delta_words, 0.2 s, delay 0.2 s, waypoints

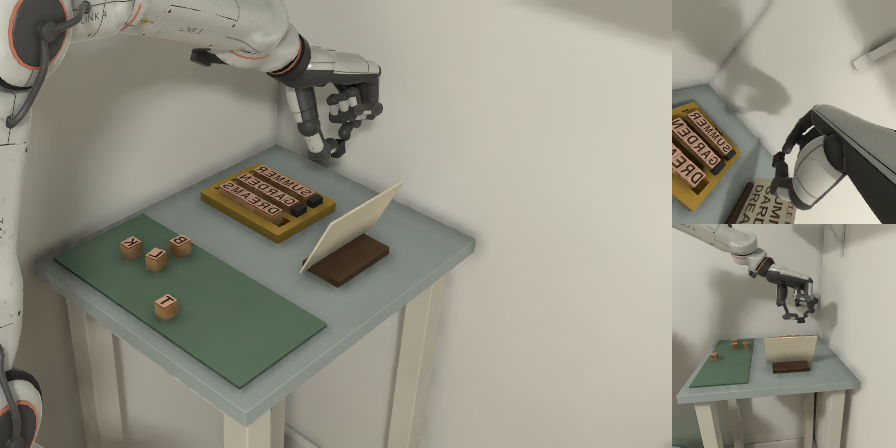R 46 619 1134, 30 95 0, 52 -17 84, 7, tips 25 47 154, 25 86 157, 9 64 89, -14 60 80, -31 59 73. Camera 769, 3 55 83, 100 -6 0

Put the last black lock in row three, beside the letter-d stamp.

R left 53 down 38 near 8 tipaway 8 cw 9 tipleft 3 close 7t500504499i501495498m500500500r500500500l501500501
